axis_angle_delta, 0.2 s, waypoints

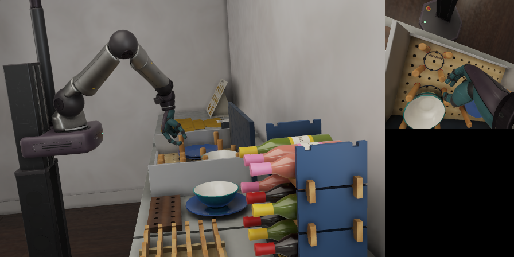R 480 103 184, 65 -23 -72, -67 25 -69, 22, tips 15 28 124, 24 66 125, 6 65 125, -10 40 66, -21 40 59. Base. Camera 494 -1586 556, 2 98 -19, 100 -4 -8

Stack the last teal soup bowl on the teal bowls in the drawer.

position: 0.4 -7.4 -0.1; rotation: -0.16 0.18 -0.97 2.6; gripper: 2.2; thumb: 0.0 0.0 0.0; index: 0.0 0.0 0.0; middle: 0.0 0.0 0.0; ring: 0.0 0.0 0.0; little: 0.0 0.0 0.0
